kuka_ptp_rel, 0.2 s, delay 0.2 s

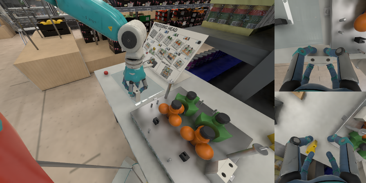R joints 42 70 -55 115 74 -82 1, 382 -339 1014, -1 1 -100, 63 78 0, 54, tips 0 -34 123, 34 0 123, 0 34 123, -34 0 123. L joints 64 46 -91 104 -111 65 -3, 391 192 926, 0 -1 -100, 21 -98 1, 32, tips 0 21 122, 21 0 122, 0 -24 123, -25 0 122. Torso joints 621. Base. Head 30 46. Camera 146 40 1216, 60 35 -72, 50 -87 0

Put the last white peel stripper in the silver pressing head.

R: GRIP(53.4)
L: PTP_REL {A1 -0.43, A2 -2.49, A3 2.77, A4 -1.43, A5 -0.11, A6 2.87, A7 16.32}
L: GRIP(17.1)
L: SET_ring({ring_x 0.1, ring_y -1.0, ring_z 0.0})
